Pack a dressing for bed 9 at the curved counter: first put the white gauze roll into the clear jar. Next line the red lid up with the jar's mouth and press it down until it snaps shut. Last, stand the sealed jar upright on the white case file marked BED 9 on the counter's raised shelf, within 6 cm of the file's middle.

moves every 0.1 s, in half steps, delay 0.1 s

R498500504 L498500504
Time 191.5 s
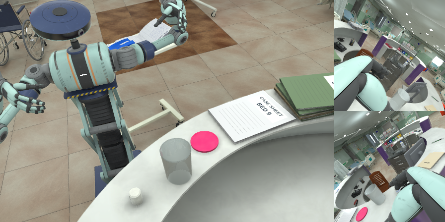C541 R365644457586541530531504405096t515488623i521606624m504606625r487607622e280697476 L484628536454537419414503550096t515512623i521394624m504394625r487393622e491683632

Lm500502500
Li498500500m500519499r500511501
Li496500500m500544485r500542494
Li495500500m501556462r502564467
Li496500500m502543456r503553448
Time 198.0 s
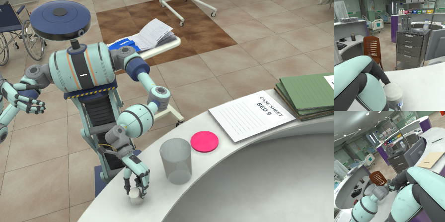C541 R365644457586541530531504405096t515488623i521606624m504606625r487607622e280698476 L444716393486585449409510540024t515481625i515428626m506457574r490459566e464693504

Lt500494499i500507499
Lt500494499i500507499
Lt500494500i500507500
Lt500495500
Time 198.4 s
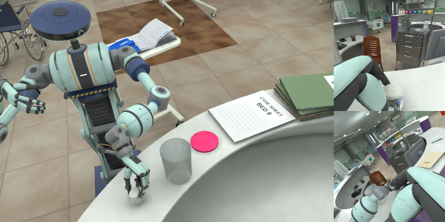C541 R365644457586541530531504405096t515488623i521606624m504606625r487607622e280698476 L444716393486585449409510540017t515477625i515433626m506457574r490459566e464693504

Lt500495500i500506500
Lt500493499i501508499
Lt500493499i501509499
Lt500493499i501508499
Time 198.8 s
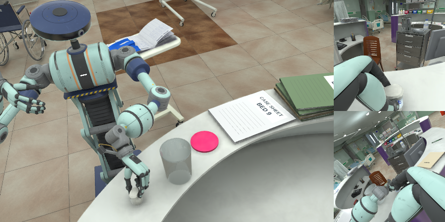C541 R365644457586541530531504405096t515488623i521606624m504606625r487607622e280698476 L444716393486585449409510540012t515474625i515438626m506457574r490459566e464693504

Li501508499
Lt501495499i501506498m500500499r500500499
L498494504i501506498m500500498r500500498
L501472507502502499500t501494499i501506498
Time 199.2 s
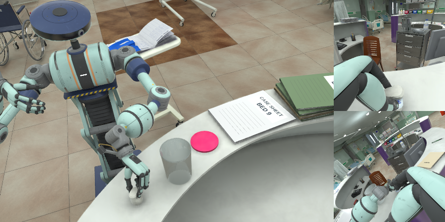C541 R365644457586541530531504405096t515488623i521606624m504606625r487607622e280698476 L444716393486585449409510540009t515473625i516441627m506456574r490459566e464693504

L505446509t500494499m500500498r500500498e484466487
L510416512502504496500
L517396517502506493500
L527388524504508492500
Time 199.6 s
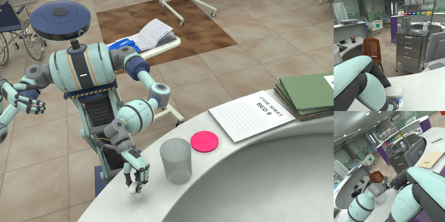C541 R365644457586541530531504405096t515488623i521606624m504606625r487607622e280698476 L445706394487586450410511542009t515473625i516442626m506456572r490459564e465687504

L538392531505510491500
L556404540507512489500e515446509
L568416548508512488500
L579436557507514487500
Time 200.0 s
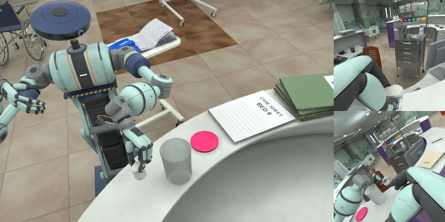C541 R365644457586541530531504405096t515488623i521606624m504606625r487607622e280698476 L453685399490588454414515548009t515473625i516442626m506456572r490459563e470676506

L586452561507516487500
L592470562507514487500
L586484559507512487500e542498538
L568498548507510489500e531498532
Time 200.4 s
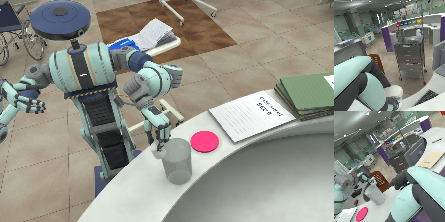C541 R365644457586541530531504405096t515488623i521606624m504606625r487607622e280698476 L471674410494591460421520557009t515473625i516442626m506456572r490459563e482672516

L546500535505508493500e514502514
L521502519e499506498
hold
L498498504
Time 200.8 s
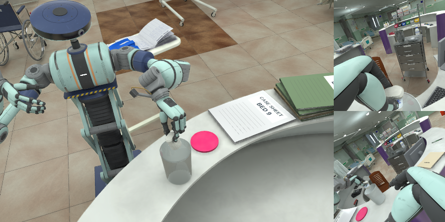C541 R365644457586541530531504405096t515488623i521606624m504606625r487607622e280698476 L482674417497593464425522563009t515473625i516442626m506456572r490459563e490672524

hold
hold
L498498504
hold
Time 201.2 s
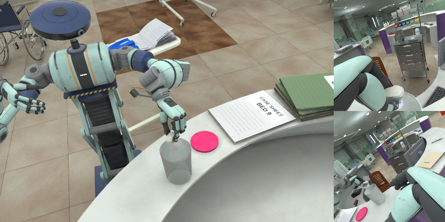C541 R365644457586541530531504405096t515488623i521606624m504606625r487607622e280698476 L482674417497593464425522562009t515473625i516442626m506456572r490459563e490672524

L497500503502500499500
L497510503507498497500
L496526501513496494500
L497542500521496491500
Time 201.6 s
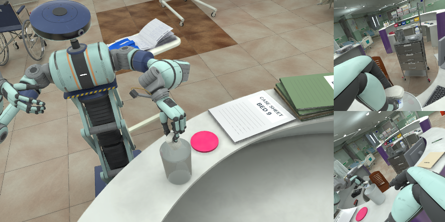C541 R365644457586541530531504405096t515488623i521606624m504606625r487607622e280698476 L482676417499594467425521563009t515473625i516442626m506456572r490459563e488672523

L495554497528496487500
L495562497531494488500
L493566498532494492500
L497570500528498503500
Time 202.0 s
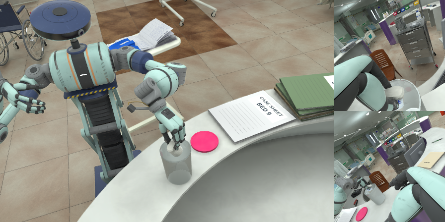C541 R365644457586541530531504405096t515488623i521606624m504606625r487607622e280698476 L481688417508599486424515563009t515473625i516442626m506456572r490459563e482673516

L501570502521500514500
L504572505511500514500
L501570504e485528484
L498560504501500502500t500497499i500500499
